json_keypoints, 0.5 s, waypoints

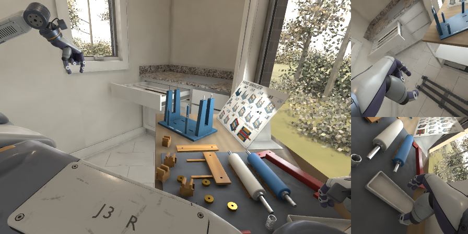R 598 -620 901, 15 -20 -97, 81 58 0, 74, tips 15 2 124, 24 91 125, 6 91 125, -10 40 66, -22 39 60. L 470 350 1151, 0 0 -100, -98 -20 0, 25, tips 15 -19 124, 15 -75 125, 6 -43 74, -10 -41 66, -22 -39 60. Base. Camera 91 -497 1258, 75 57 -35, 62 -79 4
{"right": {"points": [580.6, -596.1, 1017.3, 560.1, -647.6, 901.0, 636.3, -592.9, 901.2], "thumb": [15.3, 2.4, 124.2], "index": [24.0, 91.1, 125.4], "middle": [6.4, 91.4, 125.3], "ring": [-9.9, 40.2, 66.2], "little": [-21.6, 39.2, 59.6]}, "left": {"points": [470.0, 350.1, 1270.7, 447.7, 345.0, 1150.7, 492.2, 354.3, 1150.6], "thumb": [14.9, -18.7, 124.3], "index": [15.3, -75.0, 125.3], "middle": [6.3, -43.4, 74.4], "ring": [-10.1, -40.6, 65.8], "little": [-21.6, -38.9, 59.5]}, "base": [0.0, 0.0, 0.000]}

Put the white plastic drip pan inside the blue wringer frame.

{"right": {"points": [583.9, -585.1, 972.0, 562.8, -636.5, 855.7, 639.9, -582.2, 855.9], "thumb": [15.2, 3.0, 124.6], "index": [23.5, 91.7, 125.5], "middle": [6.3, 91.7, 125.3], "ring": [-10.0, 40.0, 66.8], "little": [-21.1, 38.4, 59.5]}, "left": {"points": [470.4, 350.1, 1270.3, 448.1, 345.0, 1150.3, 492.5, 354.2, 1150.3], "thumb": [15.0, -18.8, 124.0], "index": [15.5, -74.6, 125.5], "middle": [6.3, -43.4, 74.7], "ring": [-10.1, -40.6, 65.6], "little": [-21.4, -38.8, 59.5]}, "base": [0.2, 0.1, 0.000]}
